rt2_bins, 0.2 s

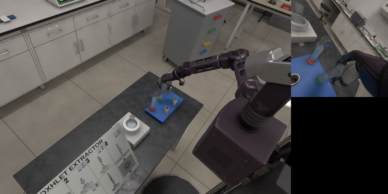R 510 -283 883, 0 0 -100, 86 51 0, 33, tips 12 13 105, 20 58 106, 5 60 105, -8 34 55, -18 33 50. Base. Camera 77 432 1709, 41 -52 -75, -69 -71 12

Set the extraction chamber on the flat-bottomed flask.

0 128 128 129 128 128 128 204 128 135 126 127 126 127 128 124 127 128 128 126 129 128 126 128 128 128
